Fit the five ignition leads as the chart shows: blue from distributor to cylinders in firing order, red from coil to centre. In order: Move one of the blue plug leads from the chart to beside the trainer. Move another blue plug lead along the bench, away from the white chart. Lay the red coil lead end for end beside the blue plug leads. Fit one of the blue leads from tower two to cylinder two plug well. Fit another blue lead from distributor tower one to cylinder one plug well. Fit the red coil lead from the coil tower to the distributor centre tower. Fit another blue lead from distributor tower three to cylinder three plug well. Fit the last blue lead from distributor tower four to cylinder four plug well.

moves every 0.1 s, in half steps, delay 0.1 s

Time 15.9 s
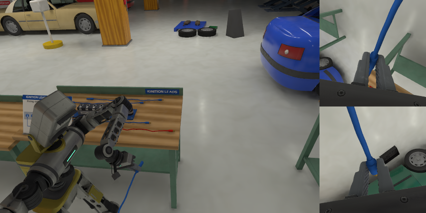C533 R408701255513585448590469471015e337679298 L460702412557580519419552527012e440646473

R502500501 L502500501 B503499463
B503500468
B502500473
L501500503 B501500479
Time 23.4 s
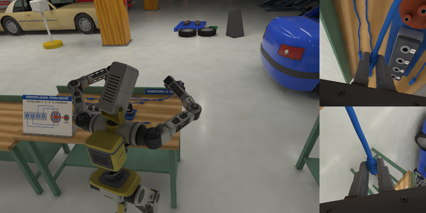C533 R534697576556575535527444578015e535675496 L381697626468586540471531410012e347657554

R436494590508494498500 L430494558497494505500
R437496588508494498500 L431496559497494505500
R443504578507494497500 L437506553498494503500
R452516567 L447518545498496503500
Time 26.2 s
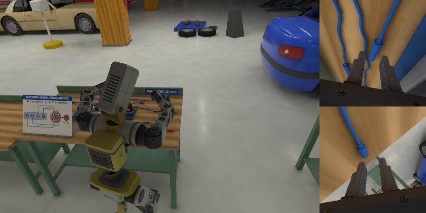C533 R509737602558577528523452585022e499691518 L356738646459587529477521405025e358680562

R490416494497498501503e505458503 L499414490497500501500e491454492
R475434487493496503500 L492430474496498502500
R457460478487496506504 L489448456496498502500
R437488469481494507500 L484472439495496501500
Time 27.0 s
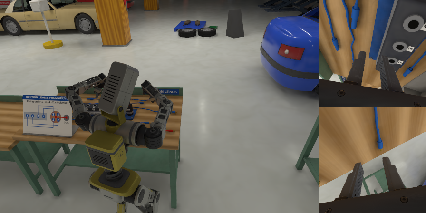C533 R488723591547587516518473594039e497682519 L351718624456587521480513403025e339667553

R410526452477490512505e468504506 L480508410491494504500
R413526454477490512500e469488505 L480514413491494504500
R417526456479490511500e465482504 L479520415492494502509e473512479
R423526460484494507500e467486504 L480536422490494501500e462518465
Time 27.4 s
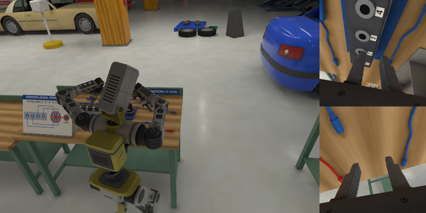C533 R468729581539592503512491599044e490683521 L346720605453587515483507402025e326669543

R431528463490496505500e469498505 L482550430492496502510
R440532468493498503500 L482568437493496503500
R450530474 L486574447493496503500
R471516487 L493548470
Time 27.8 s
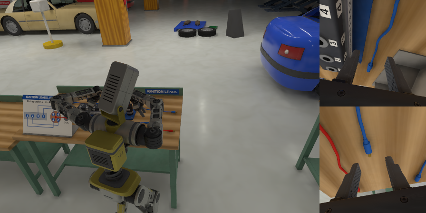C533 R453735573537593498509499600044e483682522 L342733590450586508486502401045e318675536

R490506497 L499516490498500499500
hold
hold
R513524498500502500494
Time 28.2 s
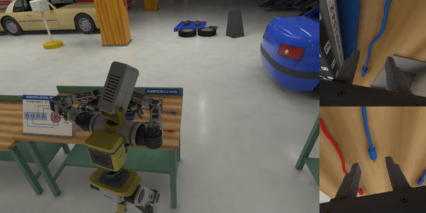C533 R451736572537593498509499600044e481684522 L342737587450587507486500401045e317677535

R523546497500504500486
R527554498499506502500
R525550497
R518540497502504501500
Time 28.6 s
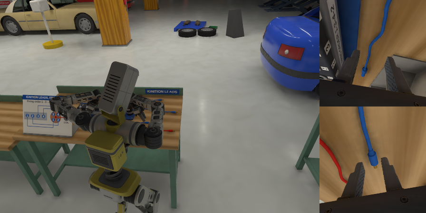C533 R455746571536593496513499599030e484688521 L342737587451587507486500401045e317677535

R510530499
R507524500500500500500
R507520500
R504512500
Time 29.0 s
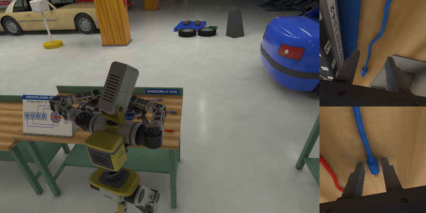C533 R458753571536593496514499599030e487692521 L342737587451587507486500401045e317677535

hold
R500502500500500500470
hold
hold
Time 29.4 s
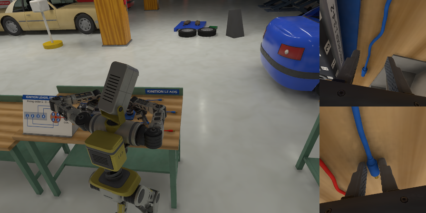C533 R458753571536593496514499599016e487692520 L342737587451587507486500401045e317677535

hold
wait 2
R507480500
R520462498
R545470492
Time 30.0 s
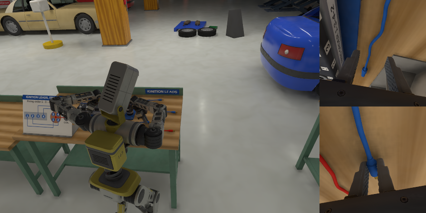C533 R459750571536593496514499599016e488691520 L342737587451587507486500401045e317677535

R569490486
R583500483
R586504482
R586504482
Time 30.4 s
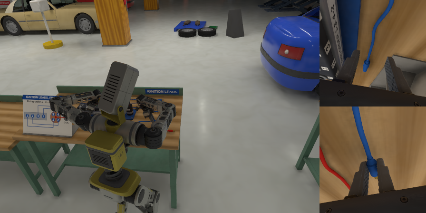C533 R475748568536593497514498599016e502689518 L342737587451587507486500401045e317677535

R586504482
R585504484
R579504485
R548502490
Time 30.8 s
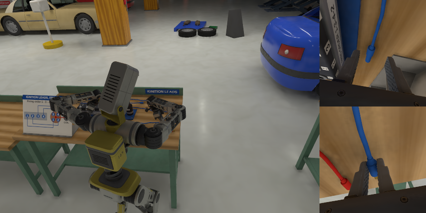C533 R494749564536593496514499599016e517688511 L342737587451587507486500401045e317677535

R516500496
R500500500
hold
L497504501500500500495
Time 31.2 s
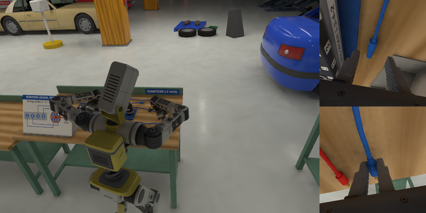C533 R498749563536593496514499599016e521688508 L342737587451587507486500401045e317677535

L486524503
L474544505500500500491
L469552505
L472550504
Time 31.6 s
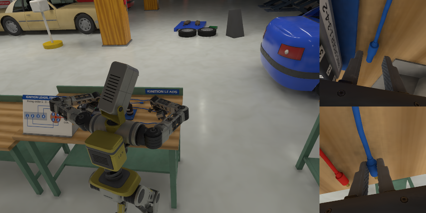C533 R498749563536593496514499599016e521688508 L338743588450587507486500401034e317678534

L477540503
L485530502
L490522501
L493518500
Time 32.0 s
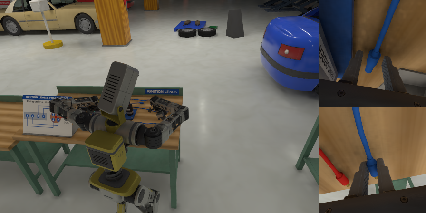C533 R498749563536593496514499599016e521688508 L333752589450587507486500401034e316680533

L496512500
hold
hold
L498506499498500499466
hold
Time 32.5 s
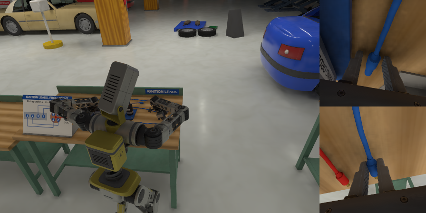C533 R498749563536593496514499599016e521688508 L333753589450587507486500401034e316680534

L498506499
hold
hold
hold
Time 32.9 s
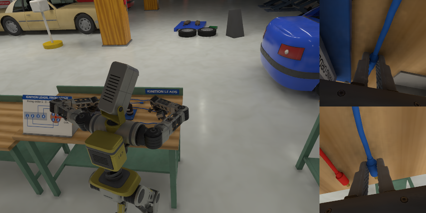C533 R498749563536593496514499599016e521688508 L333753589451587507486500401013e316680534

R497470501 L500476500
R496438502 L502444501502500501500
R497420505504500500500 L505418503510500499500
R498414508509500501500e504444498 L505406508518500497500e490502485
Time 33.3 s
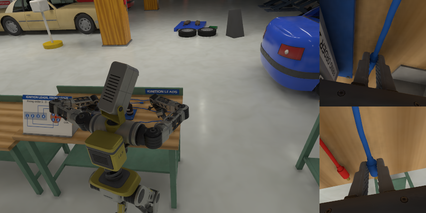C533 R497743563536593496514499599016e522685508 L333747589451587507486500401012e315680532

R498410511510500499500e504436493 L504400512523500497500
R499406513512500500500e501430491 L503398511525500497500
R500406512512500500500e500434488 L504398512525498497500
R500406512512500500500e498444487 L503396514525498497500
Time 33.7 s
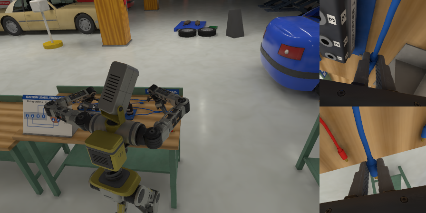C533 R497723565536593504513491599016e522671507 L334725591453586522486517402012e311680526

R499406513512500500500e492436486 L503396514525500497500
R500412512512500500500e490440485 L503404511524500498500
R499446506507500500500 L503442507514500499500
R501484503503500499500 L502480504
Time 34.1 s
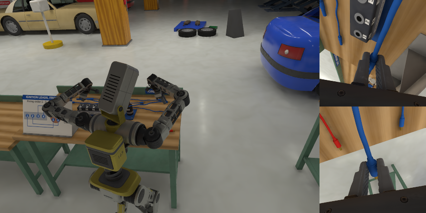C533 R497702568536593512513482597016e521658504 L335703594455581538487536408012e310679524

hold
hold
hold
hold
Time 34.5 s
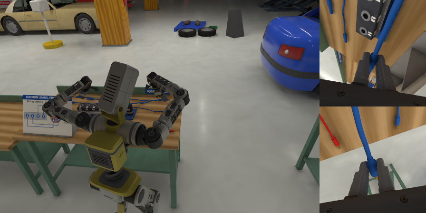C533 R497700568536592514513481597016e521657504 L335700594455580539487538408012e311679525

L500502500
B507500500
B517500500
L502502504500500500500 B521500500
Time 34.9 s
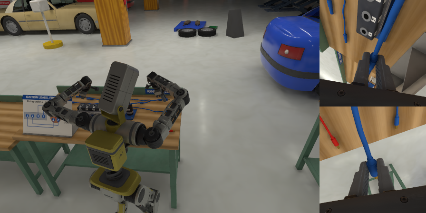C533 R497700569536592514513480597016e521657505 L335700595455580539487538408012e311679526

B513500500
hold
L497496493
hold
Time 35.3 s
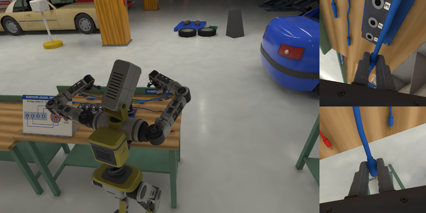C533 R499700574536592513513481597016e523657510 L338700600455580539487538408012e313679531

hold
hold
hold
hold
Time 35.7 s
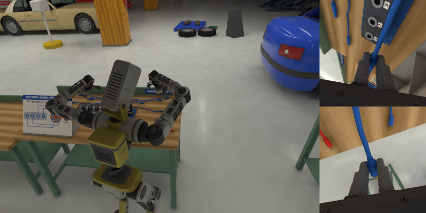C533 R499700574536592514513481597015e523657510 L337700600455580539487538408012e313679531

hold
hold
hold
hold
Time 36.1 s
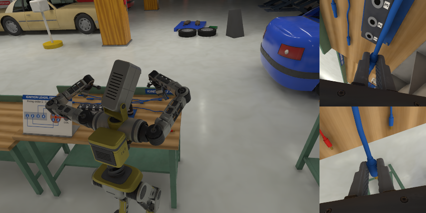C533 R499700574536592514513481597015e523657510 L337700600455580539487538408012e313679531

hold
hold
hold
hold
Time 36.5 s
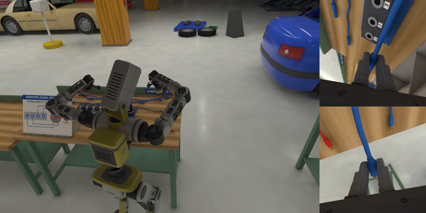C533 R499700574536592514513481597015e523657510 L337700600455580539487538408012e313679531

hold
hold
R487494532505504499500 L494494545500502500500
R472490565514508497500 L487490590500504500500
R467492578515508495500 L484492607500504500500
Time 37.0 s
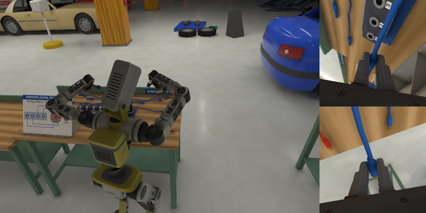C533 R498699577536592515515479597015e521657511 L337699604455580540487538408012e314677532

R468490576515508495500 L484490607502506501500
R470488573516506496500 L485486606502506501500
R471492571516506496500 L486488604502506501500
R475504564514506497500 L488500593502506501500
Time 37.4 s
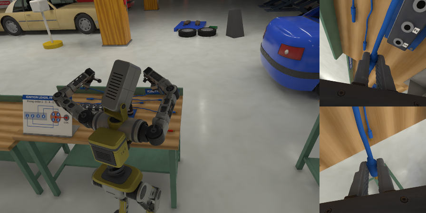C533 R491697594540589522520468593015e505657520 L333697627457581540484537408012e323671544

R478516552509506496500 L488516577499504502500e551484543
R484534535 L490536555495504501500
R489552519500502500500 L494552536492502502500
R493568503496502500500 L496572518489502503500
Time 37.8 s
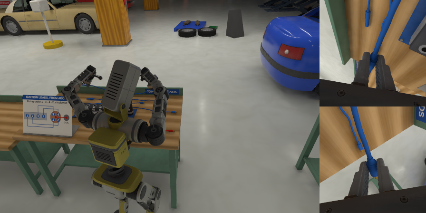C533 R486701605543586526523462589015e490662525 L331701644457581540481535408012e335668554

R497578493493500500500 L499582506486502503500
R498584487491500504500 L497586501485500502500
R499586486491500504500 L500586500485500502500
R499588486489500503500 L499588497486500503500
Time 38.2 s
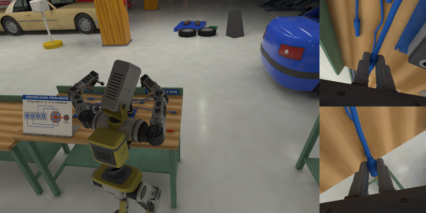C533 R485718604543588521524466591015e490670526 L330718647456584532479525405012e340673559

R499586486489500503500 L498588499486500503500
R498582487492500502500 L498584499486500503500
R502576489492500502500 L500576500489500503500
R501564491 L498562499493500500500
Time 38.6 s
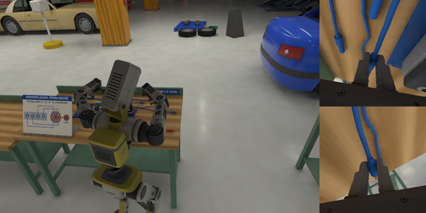C533 R485737601541590514524474593015e490680527 L330738647453586522479514403012e347681563

R500550496497500501500 L498550499496500500500
R503538499 L497540501
R503532499500500500510 L497532501500500500513
R501520498500500500506 L500518500
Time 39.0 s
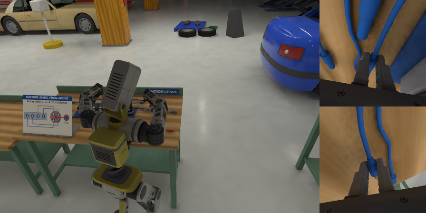C533 R486749600541591512525477594015e488687527 L329750647453586519479510403012e353688566

L500506500
hold
hold
hold
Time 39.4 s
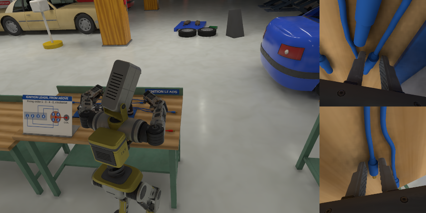C533 R486752600541591512525477594021e488688527 L329752647453586519479510403025e354689566

hold
R502496501 L500496500
R500484500e502484501 L500484500e502480501
R500468500e503468499 L500468500e500466500
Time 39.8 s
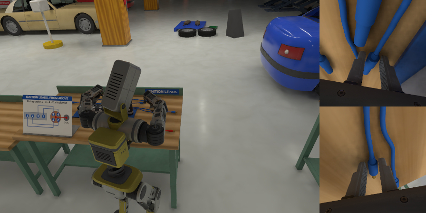C533 R486751600541591512525477594021e488688527 L329752647453586519479510403025e354689566

R500456500e504460500 L500456500e498462499
R500460500e503464499 L498460499e497464498
R500468500e500468500 L500466500e500468500
R500470500e500468500 L500468500e503468499
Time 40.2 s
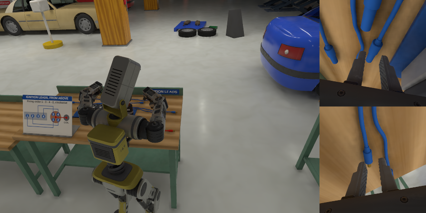C533 R486743600541591512525477594021e489680527 L329744647453586519479510403025e354681566

R500464500e500464500 L500464500e500464500
R498464499e502464501 L498466499e500464500
R498472499e500470500 L498470499e500470500
R502468501e500468500 L500468500e500468500
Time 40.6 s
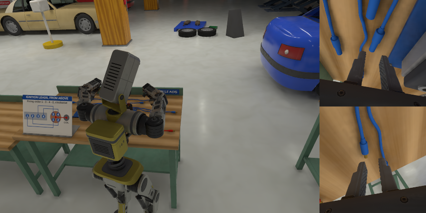C533 R486735600541591512525477594021e489673527 L329736647453586519479510403025e354673566

R500470500e500468500 L500470500e502468501
R500482500e498476499 L500482500e506476501
Le506488501
hold
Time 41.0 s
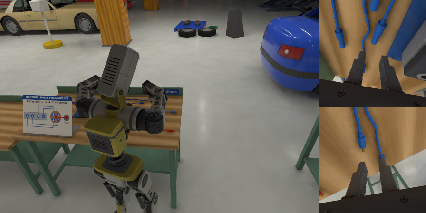C533 R486730600541591512525477594021e488666527 L329730647453586519479510403025e354667566

R500500500
hold
R500498500500500500503 L501498498500500500503
R501500491 L512498484498500499500
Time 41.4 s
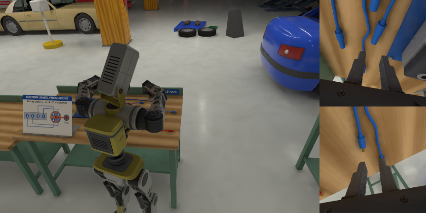C533 R486730600541591512525477594021e488666527 L329730647453586519479510403025e355667566

R504500479497498498500 L530500462495500497500
R506500471495498497500 L541498448493498496500
R506502464494496499503 L548500436493498496500
R505502456492496498500 L558500423491498492500
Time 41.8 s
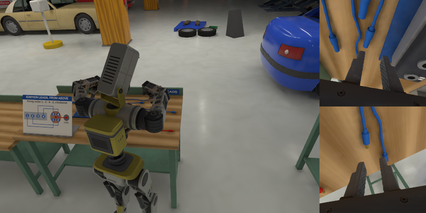C533 R486730596542590510523478595024e493665527 L335730640455588516480507402028e346662563

R507502450492496498503 L565500416489498491505
R507502450490496497500 L569500413488496493500
R509502451490496497503 L569500413488496493500
R509502451490496497500 L569500413489496491500
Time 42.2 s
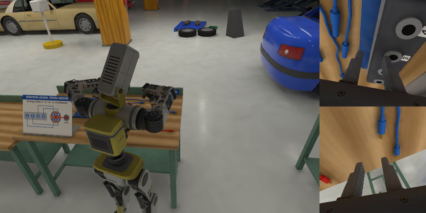C533 R488730586544590506520484597031e503662525 L349730622459591509481502402033e337659557

R507504450490496497503 L568500411489496491505
R507504450490496497500 L567500412488498493500
R506502452490496497503 L567500412488498493500
R509502451492496498500 L569502413489496491500
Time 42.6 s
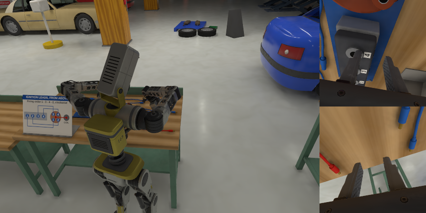C533 R489731575546589502516490598037e510661522 L364730602464593502483495402038e333659554

R507504450492496498503 L569502413489496491505
R508504449490496497500 L570500412488498493500
R507506446490496497500 L569502413488498493500
R508510444492498498500 L568506415490498494500
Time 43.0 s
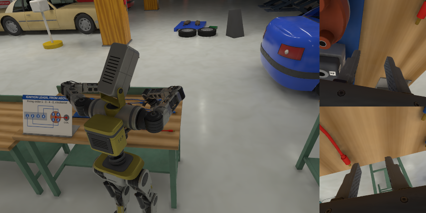C533 R491732563548588498512496599043e516659520 L379730583469595494484489402043e333659555

R509516435495498497500 L567516417491498495500e527504521
R510526422e537516478 L564526417e537508525
R510524434498500499503 L547524438498498499503e536512522
R505512468 L522514471
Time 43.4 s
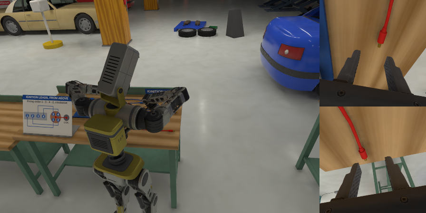C533 R493735549550587496510499599043e522661516 L393734564473596489485484402043e340661559

L505504496499500497500
hold
hold
hold
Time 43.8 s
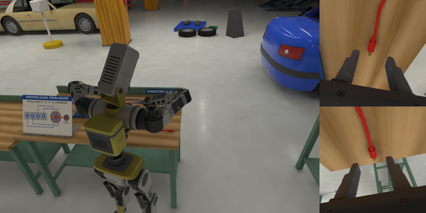C533 R494737545550586495510499599046e524662514 L396735561474596489485484402046e342662561

hold
hold
R515522498499500502492 L492526498506500509491
R533544496499502502485 L484552495513502517484
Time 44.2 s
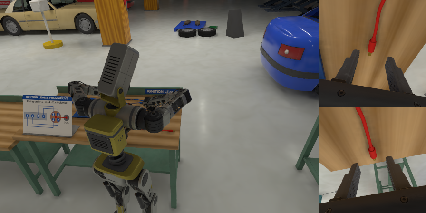C533 R494737545550587495510499599046e524662514 L396736561473596489485485402046e342662561

R538552495500504500500 L483558494516502519500
R534548495 L483554494515500518500
R523538497 L484542495510500511500
R515530498 L489530498504500505500
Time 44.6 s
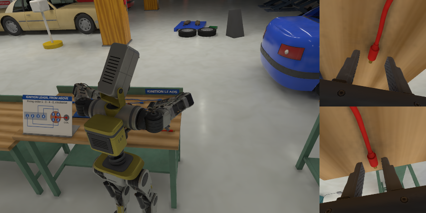C533 R502748543550587494512500599031e527667512 L392748559460592499486493401031e348668563

R512524500500500500500 L493524500
R510520499 L493522500
R505512499 L496512500
hold
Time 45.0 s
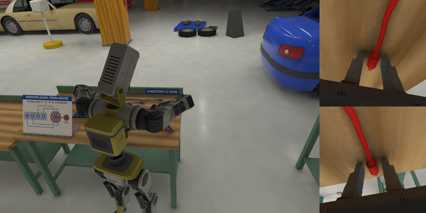C533 R504753543550587494512500599030e528670511 L391753559459591501486495401030e349670563

L497506501500500500500
R500504500500500500470 L497506501500500500470
hold
hold
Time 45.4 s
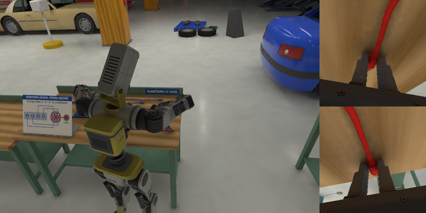C533 R504753543550587494512500599016e528670511 L391753560459591502486496401016e349670563

R502504501 L499504497497500501500
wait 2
R496474502 L504476498
R489444503502502504500 L509446496498500499500
R480426502505508510500 L518426497500498493500
